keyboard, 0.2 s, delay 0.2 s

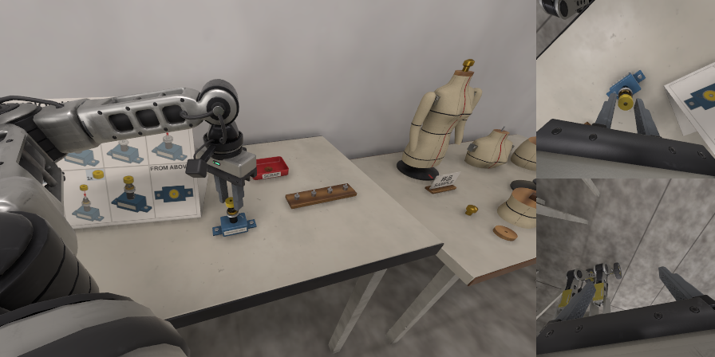R 445 252 -101, 0 100 0, 79 0 -61, 110. L -81 310 350, -1 100 0, -83 -1 55, 32. Base. Head 38 36. Camera 400, 0 58 81, 100 0 0

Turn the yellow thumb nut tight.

L> q23
